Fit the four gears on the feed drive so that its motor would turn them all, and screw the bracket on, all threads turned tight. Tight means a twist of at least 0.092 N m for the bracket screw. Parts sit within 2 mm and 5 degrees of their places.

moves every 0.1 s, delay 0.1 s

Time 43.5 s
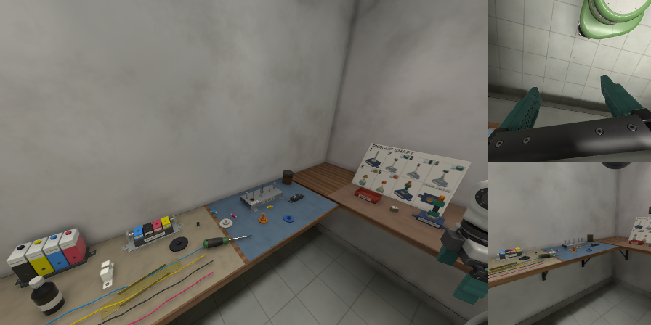C522 R628603316500600500445500416094e634500246

hold
B502498500
B505491500
B511482500
B516474500
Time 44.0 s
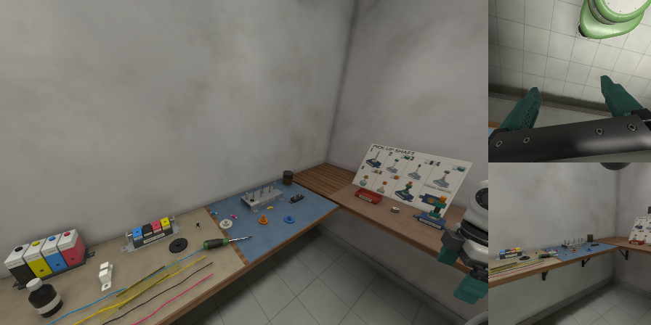C522 R628603318500600500445500416094e634500247

B521467500
B526460500
B529453500
B532449500
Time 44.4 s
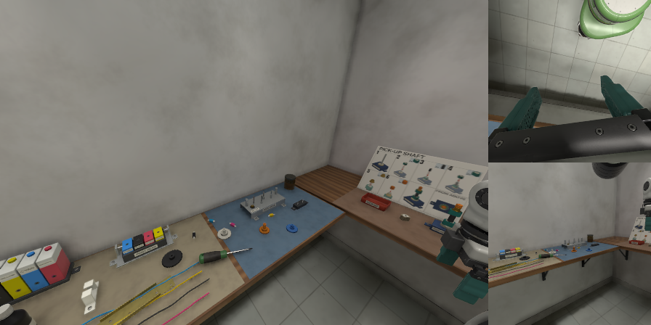C522 R629607320500600500445500416094e635504247

B534446501
B536444501
B536443500
B535443500
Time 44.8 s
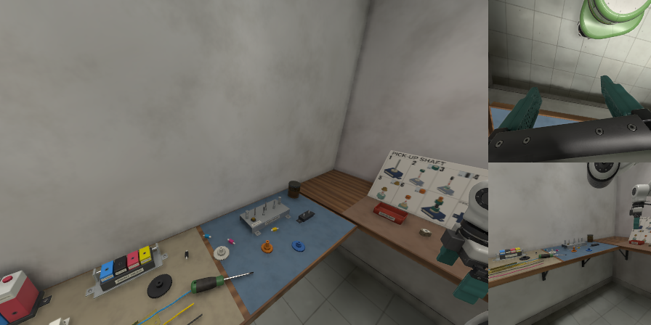C523 R630603323500600500446500416094e636500250

B534446500
B532450500
B528454500
B524460500
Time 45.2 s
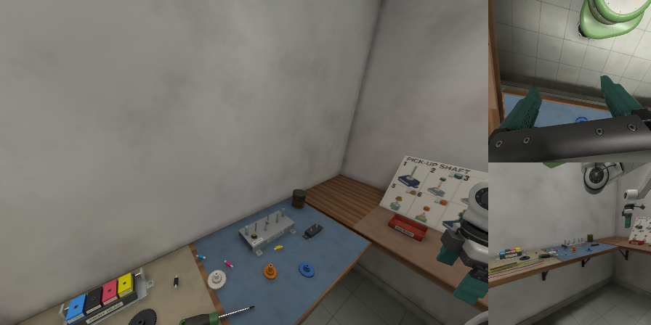C522 R631604321500600500446500416094e637501248

B520467500
B516476500
B511484500
hold
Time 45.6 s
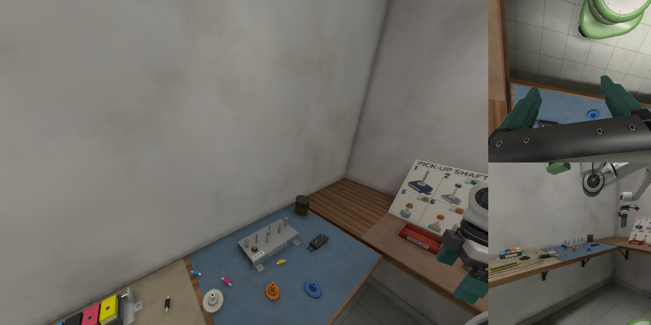C522 R629606316500600500445500417094e635502246

hold
hold
hold
hold
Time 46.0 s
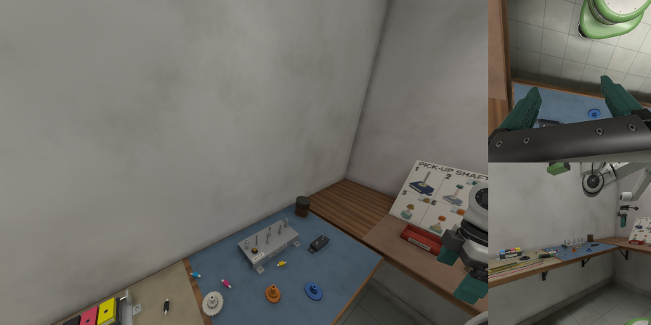C523 R629606316500600500445500417094e635503246

hold
R492502501500498500460e503507500
R482505503500496500460e505513503
R470509506500493500460e505513512
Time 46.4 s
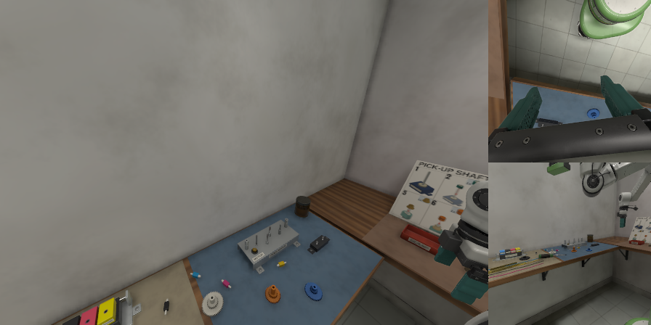C523 R627607316500600500446500416094e635504246

R459512509500490500500e508520516
R452514511500488500460e507519525
R448515511500487500460e504514534
R446516511500487500460
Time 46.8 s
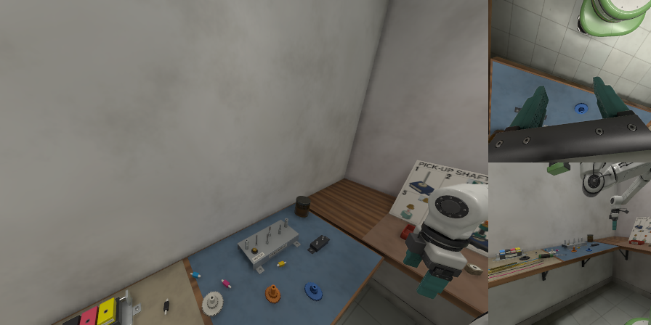C523 R610612320500600500459500409068e638511252

R446516511500487500500
R446516511500487500500
R446515511500487500500
R446516511500487500500
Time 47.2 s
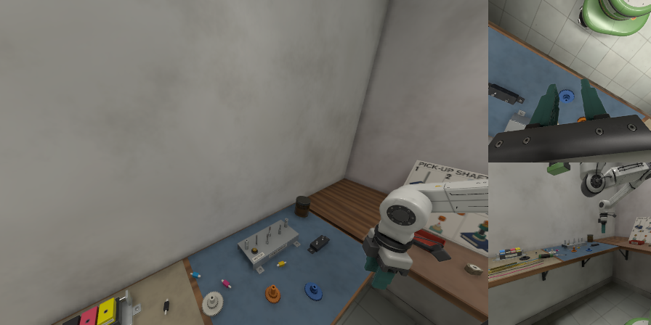C523 R587619324500600500478500403033e637516272

R446516511500487500500
R446516511500487501500
R446515511500487501500
R447516511500487500500
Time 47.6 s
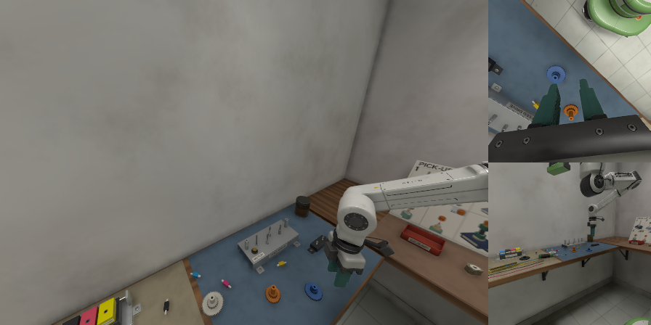C523 R565626329500600500496500400032e630523296

R446517511500487500500
R447519511500487500500
R449519511500487500500
R453521510500488500500
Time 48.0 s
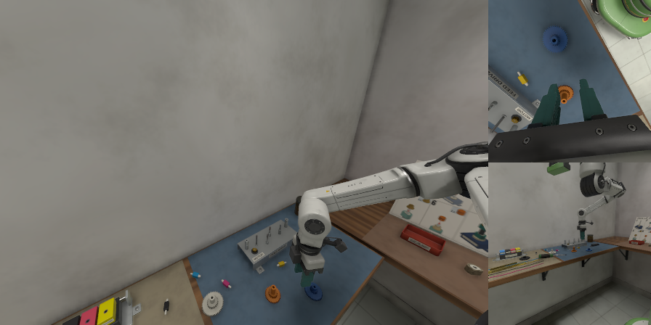C523 R542634334500600500515500401032e615533317

R459521508500490500500
R472519506501493500500
R485515503501496501500
R494509501
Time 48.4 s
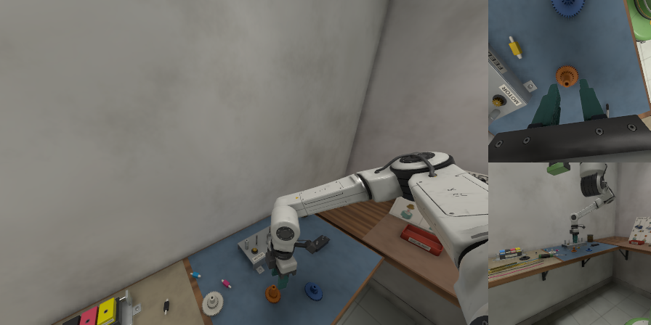C523 R528642337501600500528500404032e600542330

hold
hold
hold
hold
R498506502
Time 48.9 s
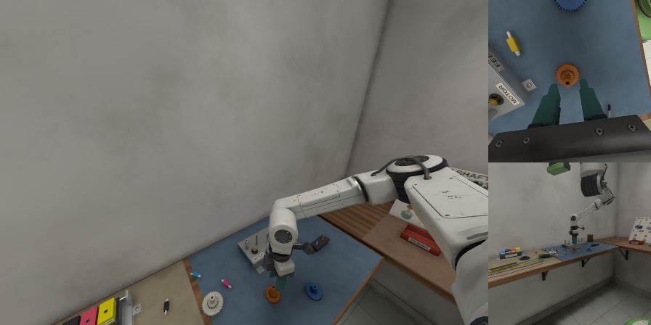C523 R526644337500600500529500404032e598544330

R495513503500500499500
R495519502
R497522500
R500520501
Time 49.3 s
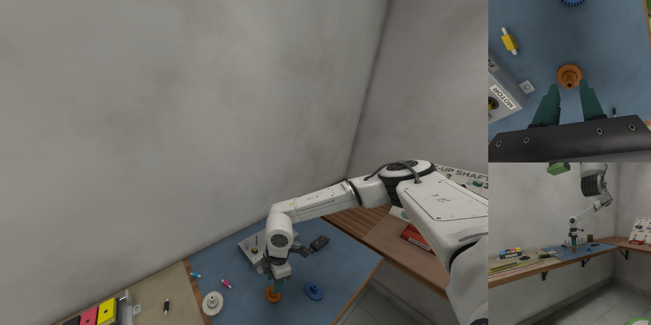C523 R525649338501600500529500404032e596548332

R500516500
R501509500
hold
hold
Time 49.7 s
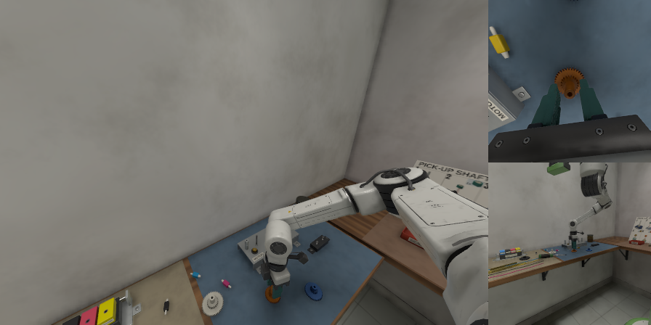C523 R525655338501600500529500404032e595553332

hold
hold
R499499500500500500467
hold
R500500500
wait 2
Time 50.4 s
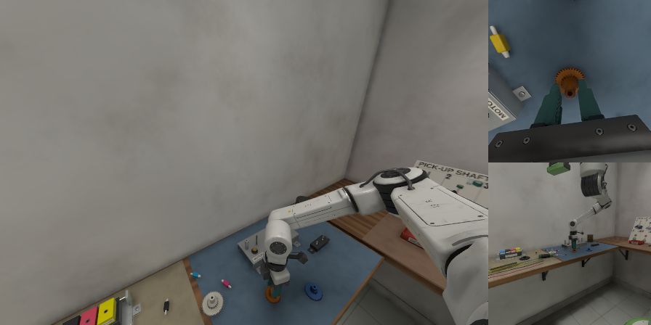C523 R525655338501600500529500404024e595553332

hold
hold
R500499500
R500497500
R500490500
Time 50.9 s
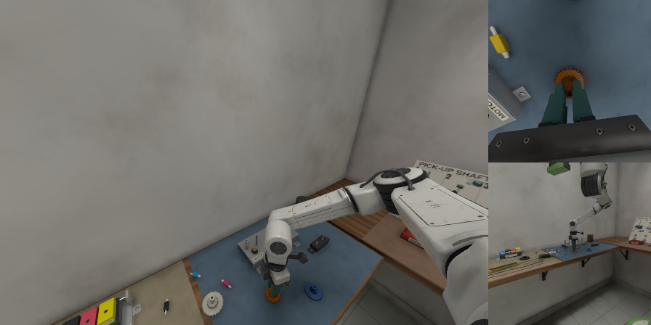C523 R525655338501600500529500404014e595553332

R500481500500500501500
R499468503
R498457508
R496452518499499500500
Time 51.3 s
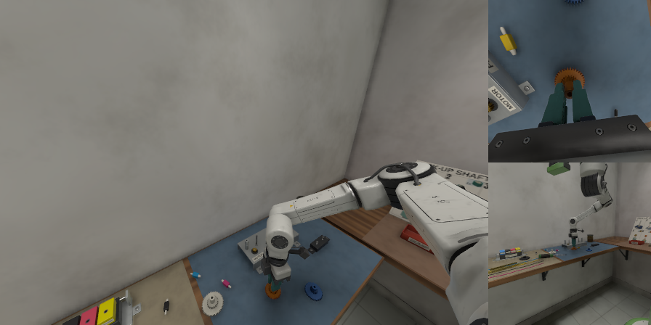C523 R525645339500600500529500404014e597544331

R493454528499498500500
R490464539500498500500
R487477547500497500500
R486489553500497500500
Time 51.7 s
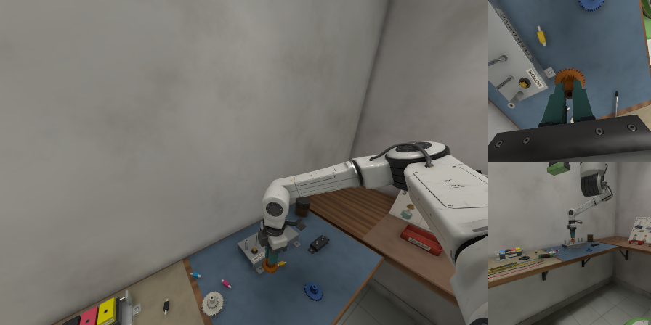C523 R522629349500600500531500405014e595536332

R485497554500497500500
R486502552501497500500
R488504547
R492507534501498500500
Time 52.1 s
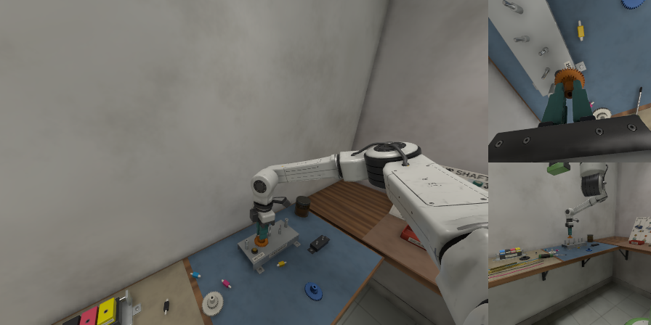C523 R516627374500600499535499406014e582540338

R495508522
R498506510
hold
hold
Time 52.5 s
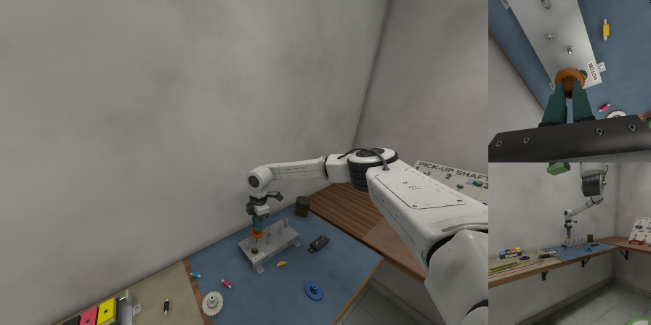C523 R513629382500600499537499407014e579543340

hold
hold
R500503500500503500500
R500506500500506500500
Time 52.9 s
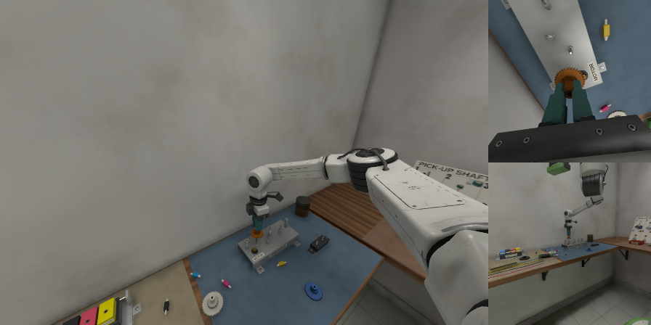C523 R514630382500600500535500406014e579543340

R500509500
R500509499
R500513499
R500516500
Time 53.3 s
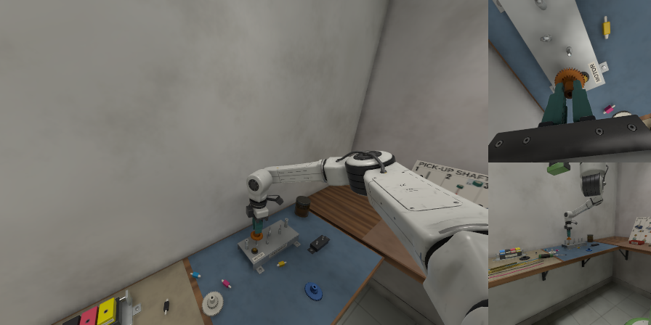C523 R514633382500600500532500405014e578545340

R500518500
R500517500
R500515500
R500514500
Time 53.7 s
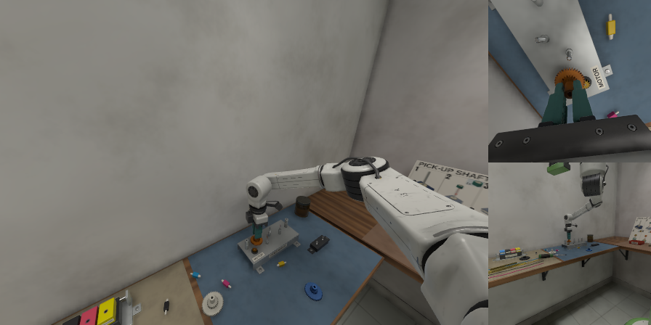C523 R514640382501600500532500405014e577549340

R500511500
R500509500
hold
hold
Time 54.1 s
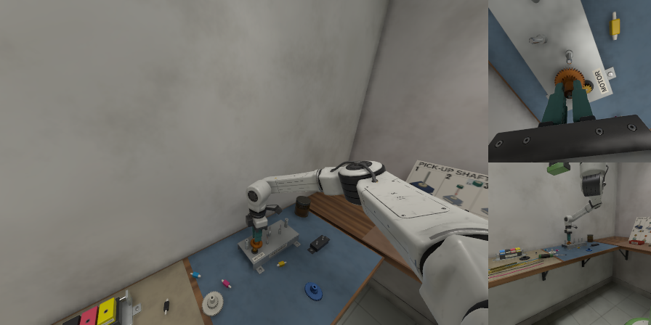C523 R514644382501600500532500405014e576551340

hold
R500500500500500501518
hold
hold
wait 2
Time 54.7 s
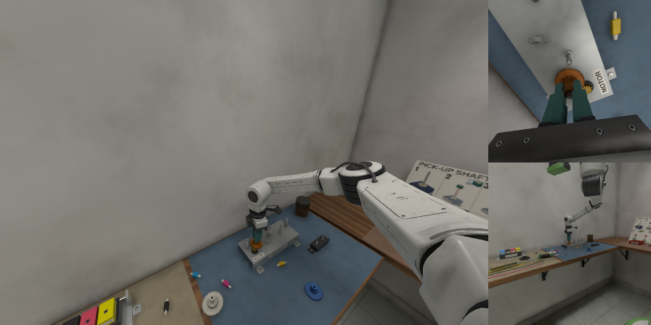C523 R514645382500600500532500405018e576552340

hold
hold
hold
R500495500
R500487500
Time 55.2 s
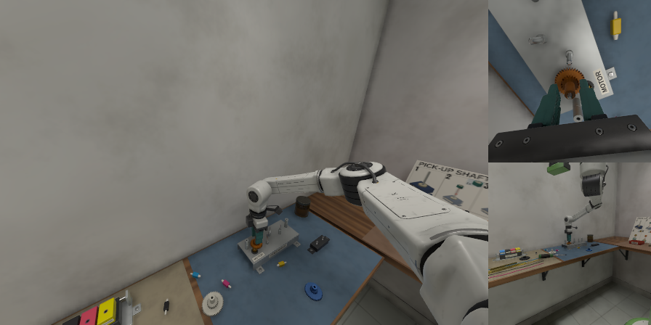C523 R514645382500600500532500405032e576552340

R498479498
R495475493
R489479485500499500500e501488501
R481490476500498500500e497495501
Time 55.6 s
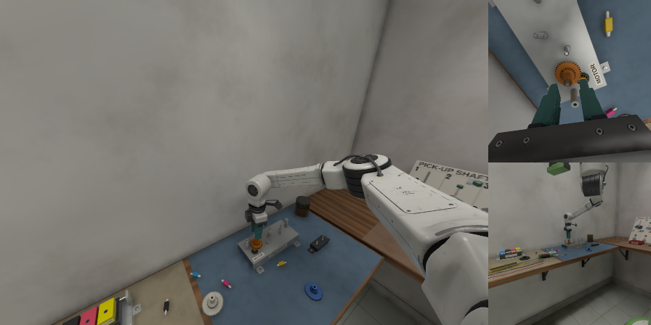C523 R512636380500600500532500405032e577547340

R474500467500496500500
R469504461500496500500
R468507457500496500500
R466506457500496500500
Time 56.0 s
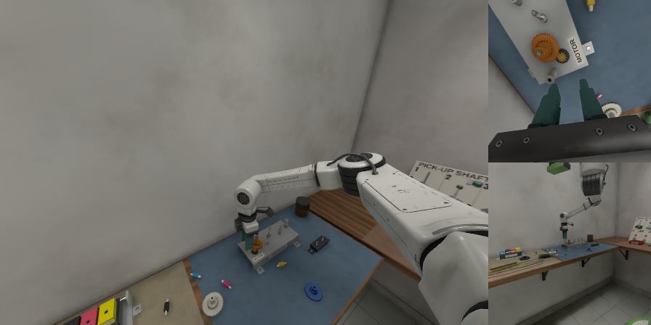C523 R501637366500600500536500407032e574546341

R466506457500496500500
R466506457500496500500
R467506457499496500500
R467507458499495500500
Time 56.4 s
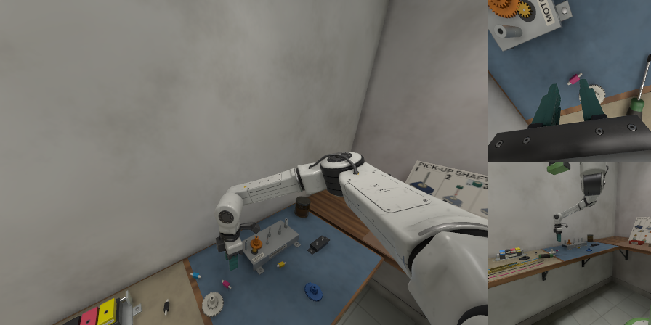C523 R487639348500600501542501409032e564547343

R470509461500496500500
R475512467500497500500
R483515478500498500500
R491517489
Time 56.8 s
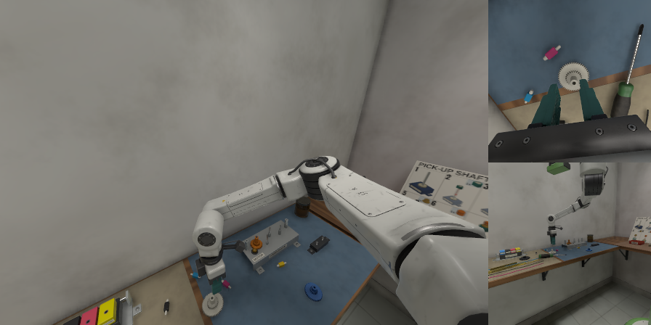C523 R475644333500600500547500411032e551550344

R496513496
R499506499
hold
hold
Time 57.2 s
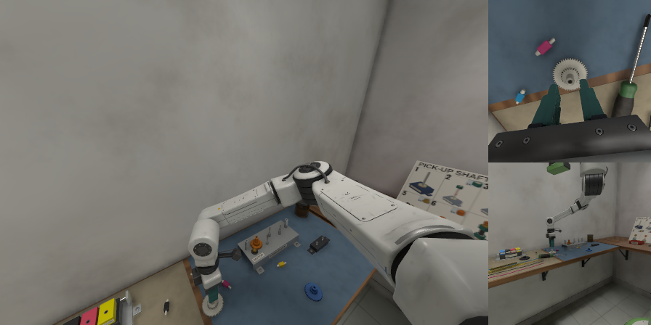C523 R473648331500600500547500412032e547553343

hold
R500505500
R501511500
R501516500
R501517500
